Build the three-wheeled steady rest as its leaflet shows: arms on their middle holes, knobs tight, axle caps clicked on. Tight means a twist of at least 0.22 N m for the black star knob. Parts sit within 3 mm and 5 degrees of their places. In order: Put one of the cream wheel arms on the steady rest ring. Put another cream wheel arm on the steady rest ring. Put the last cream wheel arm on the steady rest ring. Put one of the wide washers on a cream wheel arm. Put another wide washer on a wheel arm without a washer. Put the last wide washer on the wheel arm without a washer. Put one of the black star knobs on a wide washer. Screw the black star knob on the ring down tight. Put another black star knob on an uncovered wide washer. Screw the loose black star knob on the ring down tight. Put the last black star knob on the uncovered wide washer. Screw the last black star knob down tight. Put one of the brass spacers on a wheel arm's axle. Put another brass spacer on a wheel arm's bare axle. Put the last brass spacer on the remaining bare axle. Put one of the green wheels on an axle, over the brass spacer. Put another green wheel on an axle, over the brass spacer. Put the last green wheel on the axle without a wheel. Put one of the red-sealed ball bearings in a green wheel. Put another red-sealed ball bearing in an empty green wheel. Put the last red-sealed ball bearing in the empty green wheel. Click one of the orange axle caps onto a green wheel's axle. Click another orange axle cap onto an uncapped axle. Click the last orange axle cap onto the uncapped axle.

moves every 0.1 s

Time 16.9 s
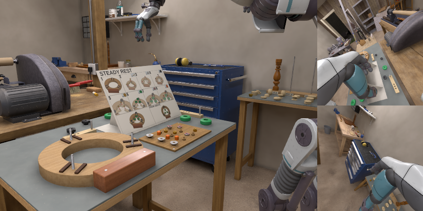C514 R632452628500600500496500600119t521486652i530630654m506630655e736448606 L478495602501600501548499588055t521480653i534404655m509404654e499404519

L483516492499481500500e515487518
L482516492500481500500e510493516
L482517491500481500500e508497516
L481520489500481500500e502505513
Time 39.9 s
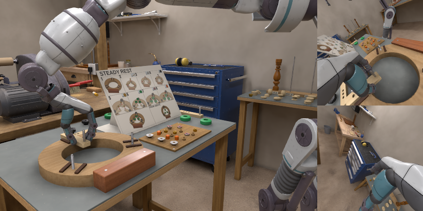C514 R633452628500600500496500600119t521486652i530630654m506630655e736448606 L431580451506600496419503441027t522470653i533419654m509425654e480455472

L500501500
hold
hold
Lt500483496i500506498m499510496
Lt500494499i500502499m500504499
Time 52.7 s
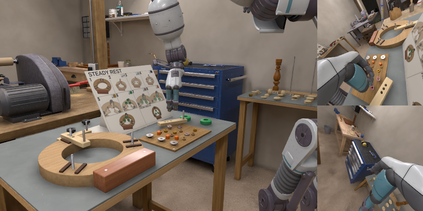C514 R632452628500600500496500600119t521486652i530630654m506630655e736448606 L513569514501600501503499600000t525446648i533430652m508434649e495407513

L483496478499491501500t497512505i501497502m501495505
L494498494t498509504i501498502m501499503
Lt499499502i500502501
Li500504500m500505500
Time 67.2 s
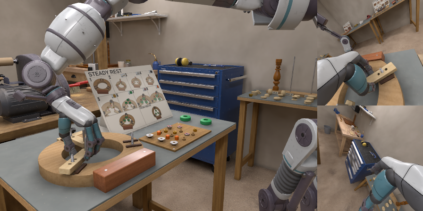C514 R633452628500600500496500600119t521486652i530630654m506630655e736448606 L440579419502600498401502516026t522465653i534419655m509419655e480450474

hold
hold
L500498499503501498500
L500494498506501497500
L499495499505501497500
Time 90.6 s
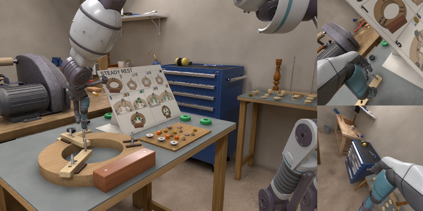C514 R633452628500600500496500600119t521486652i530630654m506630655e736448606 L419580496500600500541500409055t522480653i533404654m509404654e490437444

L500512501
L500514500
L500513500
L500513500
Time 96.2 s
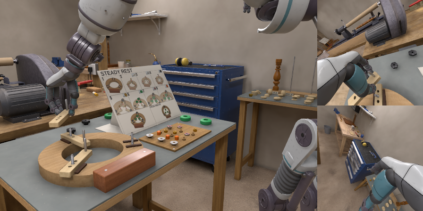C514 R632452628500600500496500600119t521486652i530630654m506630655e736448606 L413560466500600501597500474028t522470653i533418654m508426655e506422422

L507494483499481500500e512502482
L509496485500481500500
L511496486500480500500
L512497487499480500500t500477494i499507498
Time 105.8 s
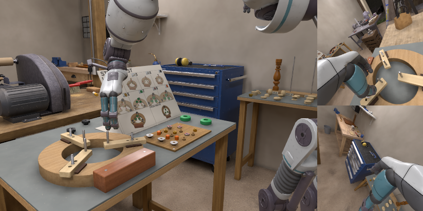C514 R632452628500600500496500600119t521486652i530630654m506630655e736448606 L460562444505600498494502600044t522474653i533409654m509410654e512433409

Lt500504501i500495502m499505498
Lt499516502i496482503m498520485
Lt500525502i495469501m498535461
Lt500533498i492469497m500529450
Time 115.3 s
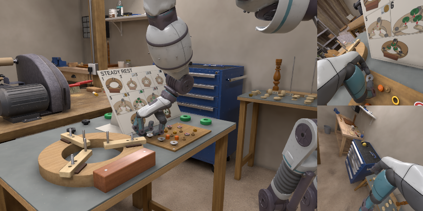C514 R633452628500600500496500600119t521486652i530630654m506630655e736448606 L489591482500600500598500522010t524465633i527423635m509446584e497443426

L500495500t500498499i500503499m500499497
L500492500
L500488500
L499485499
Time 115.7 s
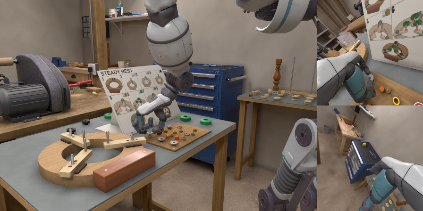C514 R633452628500600500496500600119t521486652i530630654m506630655e736448606 L489588482500600500598500522010t524465633i526423635m509445581e498440425

L492483495
L482483491
L472484486
L465486484
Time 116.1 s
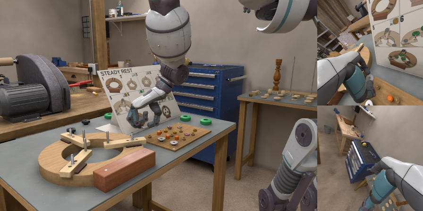C514 R633452628500600500496500600119t521486652i530630654m506630655e736448606 L482581479500600499598500522010t524465633i526423635m509445581e503432421

L458488482
L452489482
L449488483501500501500
L449488484
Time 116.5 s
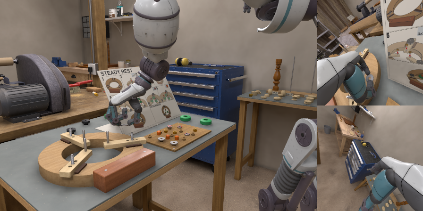C514 R633452628500600500496500600119t521486652i530630654m506630655e736448606 L463576472501600500598499522010t524465633i526423635m509445581e507424420

L449488485
L448489486
L448489486
L449490486
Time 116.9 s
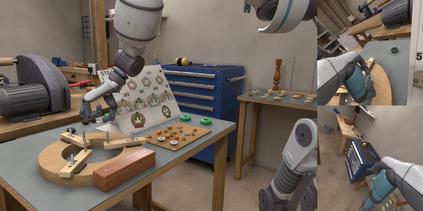C514 R633452628500600500496500600119t521486652i530630654m506630655e736448606 L441572466501600500598499522010t524465633i526423635m509445581e506420424

L453492486
L458495487
L467500489
L475505491
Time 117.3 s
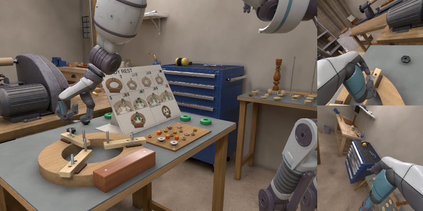C514 R633452628500600500496500600119t521486652i530630654m506630655e736448606 L423570460501600500598499522010t524465633i526423635m509445581e502420431

L485508494
L493509497
L497506499
L500504500
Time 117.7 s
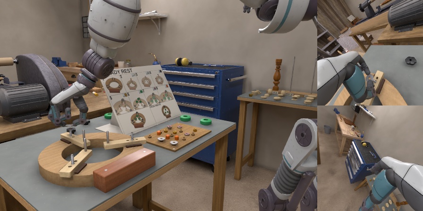C514 R632452628500600500496500600119t521486652i530630654m506630655e736448606 L419573459501600500598499522010t524465633i526423635m509445581e499423432

L500502500
hold
hold
hold
hold
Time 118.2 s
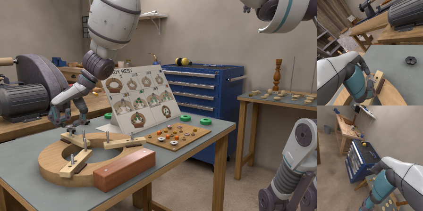C514 R633452628500600500496500600119t521486652i530630654m506630655e736448606 L419574459500600500598500522010t524465633i526423635m509445581e499424432

L501502501
L501504502
L501505502
L500504501
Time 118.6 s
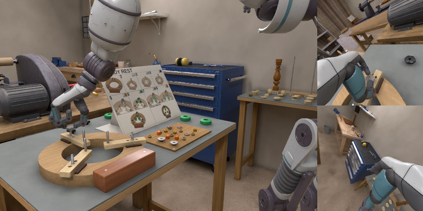C514 R633452628500600500496500600119t521486652i530630654m506630655e736448606 L419575459500600500598500522010t524465633i526423635m509445581e499425432

L500503500
L500503500
L500503500
L500503500
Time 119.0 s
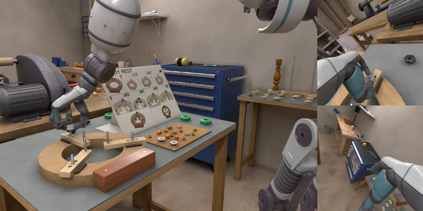C514 R633452628500600500496500600119t521486652i530630654m506630655e736448606 L419577460500600500598500522010t524465633i526423635m509445581e498426432

L500502500
hold
hold
L500504500
L500508500
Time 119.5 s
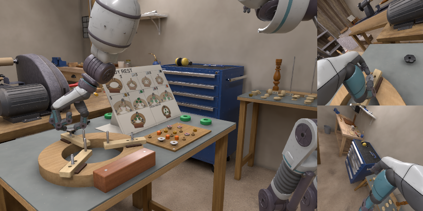C514 R633452628500600500496500600119t521486652i530630654m506630655e736448606 L419578460500600500598500522010t524465633i526423635m509445581e498427432

L500509500
L500508500
L500507500
L500505500
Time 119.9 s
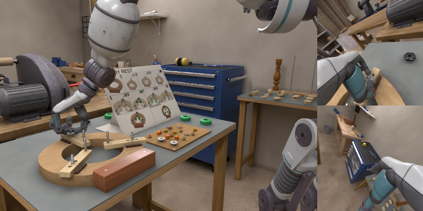C514 R632452628500600500496500600119t521486652i530630654m506630655e736448606 L419581460500600500598500522010t524465633i526423635m509445581e497430432

L500503500
L500502500
hold
L500501500
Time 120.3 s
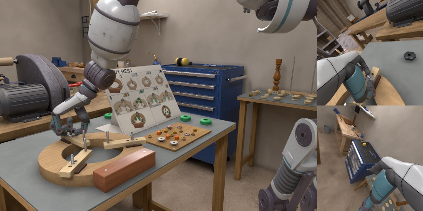C514 R633452628500600500496500600119t521486652i530630654m506630655e736448606 L419582460500600500598500522010t524465633i526423635m509445581e497431432

hold
hold
Li500502500
Lt500499500i500501500
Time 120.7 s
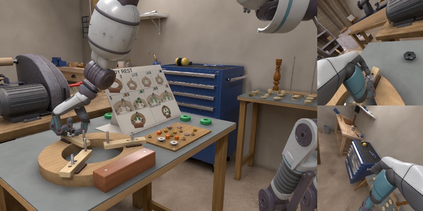C514 R633452628500600500496500600119t521486652i530630654m506630655e736448606 L419582460500600500598500522010t524465633i526423635m509445581e497431432

Lt500501500i500499500
hold
Lt500502500i500499500
Li500498500
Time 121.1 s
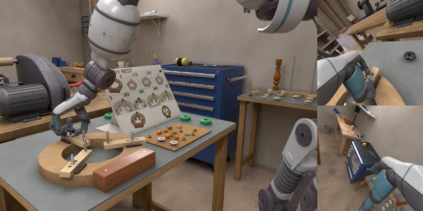C514 R633452628500600500496500600119t521486652i530630654m506630655e736448606 L419582460500600500598500522012t524466633i526422635m509445581e497431432

Lt500503500i499496500
Lt500505500i499491500m500501504
Lt500504500i499490500m500500507
Lt500502500i499491500m500500508
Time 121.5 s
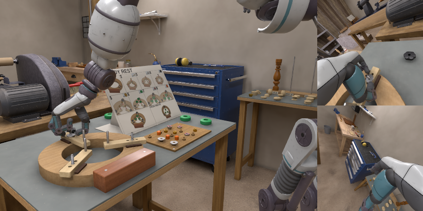C514 R633452628500600500496500600119t521486652i530630654m506630655e736448606 L419582460500600500598500522020t524471633i525414634m509446584e497431432

L500500500m500500507
L500497500t500499500i500500501m500500505
L500492500t500501500
L500486500m500500502
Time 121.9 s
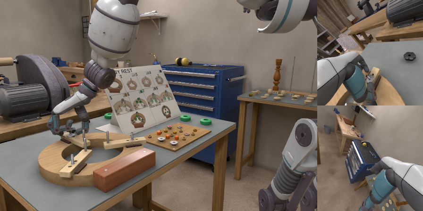C514 R632452628500600500496500600119t521486652i530630654m506630655e736448606 L419581460500600500598500522022t524471633i525411635m509446592e497430432

L501481500
L505477503
L511475507
L524481514
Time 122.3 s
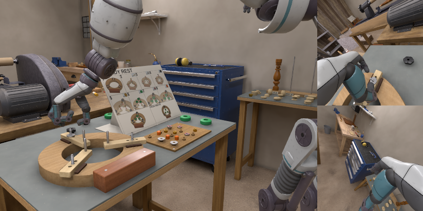C514 R632452628500600500496500600119t521486652i530630654m506630655e736448606 L421572461500600500598500522023t524472633i525411636m509446593e500422431

L537490520
L546498524500502500500
L549502525500504500500
L551503524500506499500
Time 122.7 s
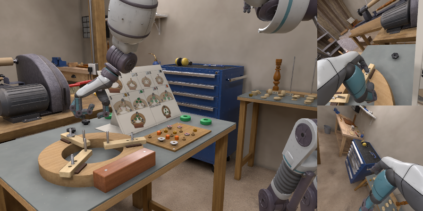C514 R633452628500600500496500600119t521486652i530630654m506630655e736448606 L439569470499600500598501519023t524472633i525411636m509446593e505420425

L552501522500508499500
L554500520500510499500
L555500517500512499500
L556502511500512499500
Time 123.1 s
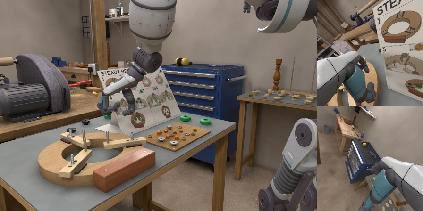C514 R633452628500600500496500600119t521486652i530630654m506630655e736448606 L462569478499600499600501506023t524472633i525411636m509446593e509419419

L557506505500511499500
L556511498501510499500e510507484
L553515493501509499500e502504495
L547518489500506499500e498507498
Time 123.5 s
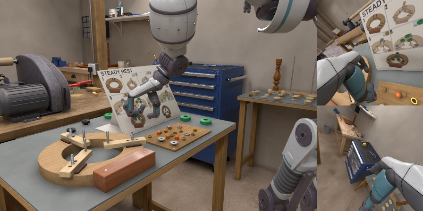C514 R633452628500600500496500600119t521486652i530630654m506630655e736448606 L485572478499600500600501490023t524472633i525411636m509446593e513422414

L540520487500503499500e498515494
L531521489e499520492
L521520490e497519494
L512517493e496515498
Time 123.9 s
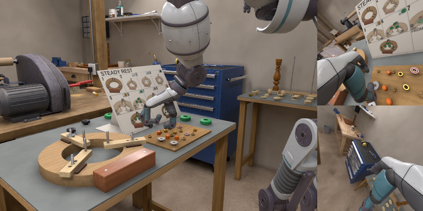C514 R633452628500600500496500600119t521486652i530630654m506630655e736448606 L498580474499600501599501488023t524472633i525411636m509446593e512430411

L506512497e496510500
L502508499499500499500e497506501
L501504500e498503501
Le498501501
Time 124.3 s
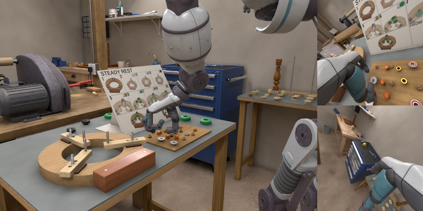C514 R632452628500600500496500600119t521486652i530630654m506630655e736448606 L500584472500600500599500488023t524472633i525411636m509446593e511433411

hold
hold
hold
L500501500
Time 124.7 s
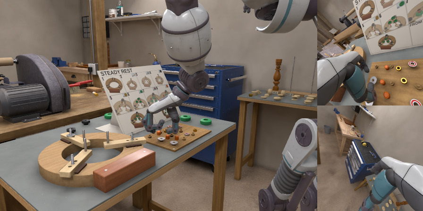C514 R633452628500600500496500600119t521486652i530630654m506630655e736448606 L500584472500600500599500488023t524472633i525411636m509446593e510433411

hold
hold
hold
L500503501
L500507501
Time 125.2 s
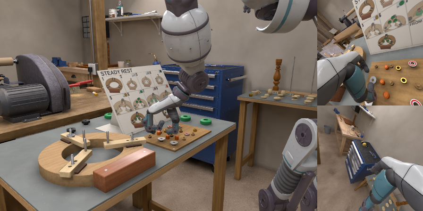C514 R633452628500600500496500600119t521486652i530630654m506630655e736448606 L500585472500600500599500488023t524472633i525411636m509446593e510434411

L499510501
L500510501
L500509501
L500508500
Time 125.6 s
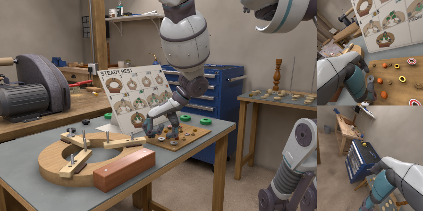C514 R632452628500600500496500600119t521486652i530630654m506630655e736448606 L500590473500600500599500488023t524472633i525411636m509446593e508438412

L500506499
L500504500
L500502500
L500501500
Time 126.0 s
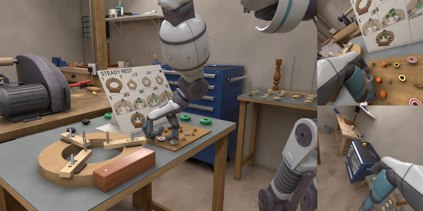C514 R633452628500600500496500600119t521486652i530630654m506630655e736448606 L500591473500600500599500488023t524472633i525411636m509446593e507440412

hold
Lt500497500i500504500
Lt500495500i501505500
Li501505500
Li501505500
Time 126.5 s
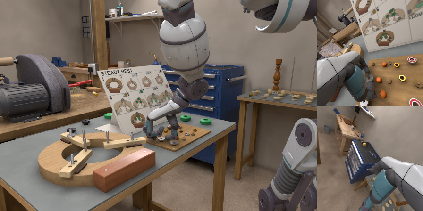C514 R633452628500600500496500600119t521486652i530630654m506630655e736448606 L500591473500600500599500488016t524468633i526416635m509446593e507440412

Li500505500
Lt500499500i500505500
Lt500498500i500505500
Lt500496500i501505500
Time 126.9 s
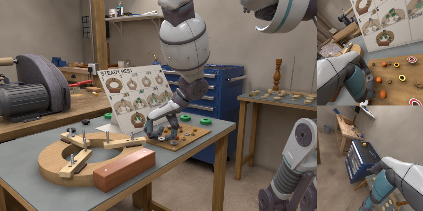C514 R633452628500600500496500600119t521486652i530630654m506630655e736448606 L500591473500600500599500488012t524466634i526421636m509446593e507440412

Lt500500499i500501499
Lt500498498i500503498m500500497
Li500503498m500501496
Lt500496499
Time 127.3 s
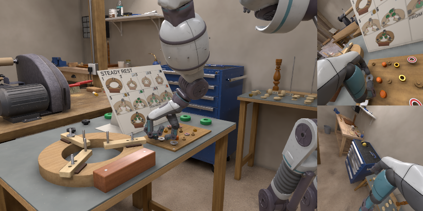C514 R633452628500600500496500600119t521486652i530630654m506630655e736448606 L500591473500600500599500488010t524465633i526422635m509446590e507440412

Lm500500496
Li501503499m500500496
Lt500498499m500500496
L500500500m500500496
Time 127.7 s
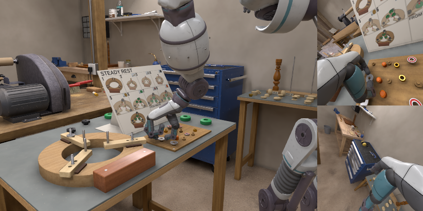C514 R633452628500600500496500600119t521486652i530630654m506630655e736448606 L500591473500600500599500488010t524465633i527422635m509447585e507440412

L500499500
L500496500m500499497
L500493500
L500490500
